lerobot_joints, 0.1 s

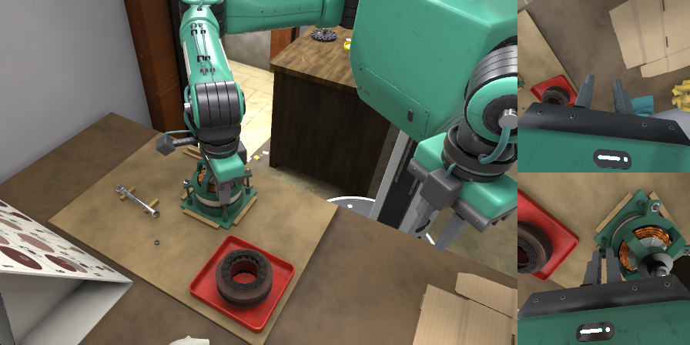R joints 91 11 -90 86 90 -91 -101, 584 47 920, 0 0 -100, -6 -100 0, 9. L joints 110 75 -86 127 109 -106 55, 406 352 1061, -1 0 -100, 0 100 0, 30. Torso joints 562. Base. Camera 754 502 1446, -35 -63 -69, -89 46 2
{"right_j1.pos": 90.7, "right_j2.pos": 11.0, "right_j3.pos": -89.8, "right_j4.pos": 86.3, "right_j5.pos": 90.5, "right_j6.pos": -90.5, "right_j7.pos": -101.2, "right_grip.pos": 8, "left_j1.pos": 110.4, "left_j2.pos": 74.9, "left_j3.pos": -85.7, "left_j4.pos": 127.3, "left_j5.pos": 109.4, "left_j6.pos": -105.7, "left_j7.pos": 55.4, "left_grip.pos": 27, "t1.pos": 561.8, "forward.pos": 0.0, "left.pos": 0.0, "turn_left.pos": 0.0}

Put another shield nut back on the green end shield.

{"right_j1.pos": 90.5, "right_j2.pos": 10.8, "right_j3.pos": -90.0, "right_j4.pos": 86.0, "right_j5.pos": 90.4, "right_j6.pos": -90.3, "right_j7.pos": -72.3, "right_grip.pos": 0, "left_j1.pos": 110.2, "left_j2.pos": 74.9, "left_j3.pos": -85.8, "left_j4.pos": 127.3, "left_j5.pos": 109.2, "left_j6.pos": -105.6, "left_j7.pos": 55.3, "left_grip.pos": 27, "t1.pos": 563.0, "forward.pos": 0.1, "left.pos": 0.0, "turn_left.pos": 0.0}
